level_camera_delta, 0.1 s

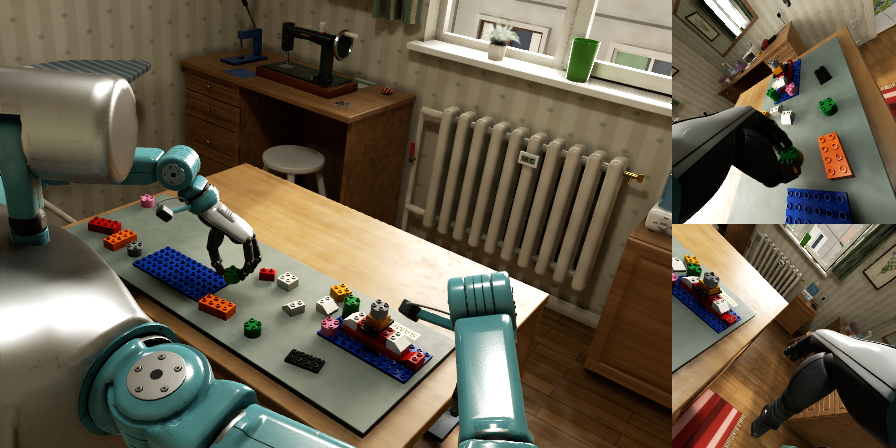R 250 588 676, 0 100 0, 61 0 79, 96, tips 15 -12 123, 21 106 124, 4 106 125. L -136 674 1049, 0 100 0, -100 0 8, 25, tips 15 -27 124, 21 -67 126, 4 -66 125. Camera 750, 4 47 88, 100 -9 0

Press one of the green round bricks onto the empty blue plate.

R500500500 L460502538500498500485t502488497i500509497m500502499
